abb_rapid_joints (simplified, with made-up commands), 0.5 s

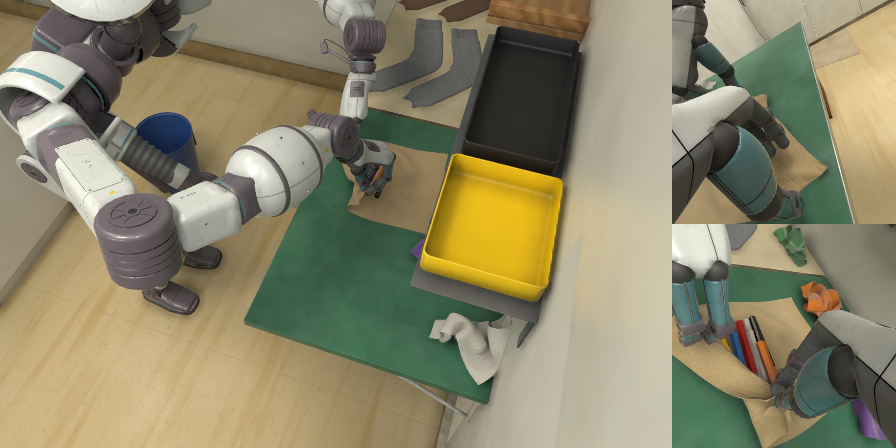R joints 143 36 -111 111 79 -48 39, 719 9 860, -7 -5 -100, 74 67 -8, 0, tips 18 51 153, 30 61 154, 4 59 154. L joints 124 64 -92 119 104 -51 -27, 631 159 840, 1 -4 -100, -25 97 -4, 59, tips 21 -18 153, 30 -98 155, 6 -98 155. Torso joints 285. Base. Camera 931 -805 1918, -19 53 -83, 95 32 -1
T_ROB_R: MoveAbsJ [142.7,36.2,-110.8,111.0,79.2,-48.2,39.0], v10, fine, tool0;
T_ROB_R: g_MoveTo 0.0;
T_ROB_R: Set_thumb [18.4,50.9,153.5];
T_ROB_R: Set_index [30.5,61.0,154.5];
T_ROB_R: Set_middle [3.7,59.0,153.6];
T_ROB_L: MoveAbsJ [124.0,64.1,-92.3,119.1,104.2,-50.6,-27.1], v10, fine, tool0;
T_ROB_L: g_MoveTo 59.1;
T_ROB_L: Set_thumb [21.0,-18.4,153.3];
T_ROB_L: Set_index [30.0,-98.1,154.8];
T_ROB_L: Set_middle [5.7,-97.6,154.7];
Set_torso [285.0];
Set_base [0.0,0.0,0.0];

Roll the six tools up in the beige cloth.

T_ROB_R: Set_thumb [25.8,88.2,135.4];
T_ROB_R: Set_index [28.0,36.7,142.3];
T_ROB_R: Set_middle [6.6,49.1,147.4];
T_ROB_L: MoveAbsJ [123.2,63.0,-92.4,118.3,104.4,-51.3,-28.9], v30, fine, tool0;
T_ROB_L: g_MoveTo 59.4;
T_ROB_L: Set_thumb [21.1,-18.1,153.3];
T_ROB_L: Set_index [30.0,-98.3,154.8];
T_ROB_L: Set_middle [5.8,-97.4,154.7];
Set_base [0.2,0.1,0.0];
